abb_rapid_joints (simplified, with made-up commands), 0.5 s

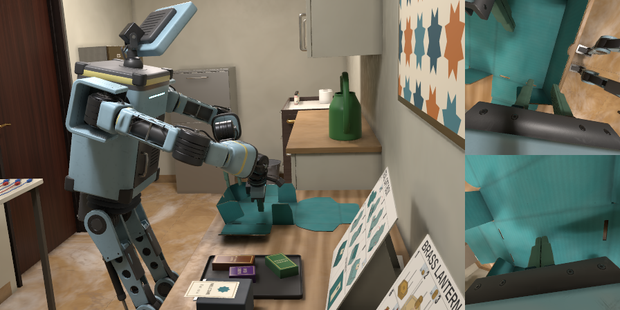R joints 84 18 -100 78 88 -51 56, 484 -1 31, 0 39 -92, 2 -92 -39, 0. L joints 73 35 -83 120 57 -87 -5, 369 100 97, 13 -9 -99, -99 -4 -13, 36. Torso joints 495. Base. Camera 725 -1728 612, -19 96 -21, 98 18 -6
T_ROB_R: MoveAbsJ [84.2,18.3,-99.8,77.8,88.2,-51.0,55.9], v10, fine, tool0;
T_ROB_R: g_MoveTo 0.0;
T_ROB_L: MoveAbsJ [73.4,35.2,-82.7,120.4,57.3,-87.2,-5.3], v10, fine, tool0;
T_ROB_L: g_MoveTo 35.6;
Set_torso [495.2];
Set_base [0.0,0.0,0.0];

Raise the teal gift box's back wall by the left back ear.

T_ROB_R: MoveAbsJ [84.0,18.2,-99.9,77.5,88.2,-51.0,55.7], v10, fine, tool0;
T_ROB_R: g_MoveTo 5.0;
T_ROB_L: MoveAbsJ [70.0,28.3,-81.9,109.2,54.1,-86.3,2.5], v150, fine, tool0;
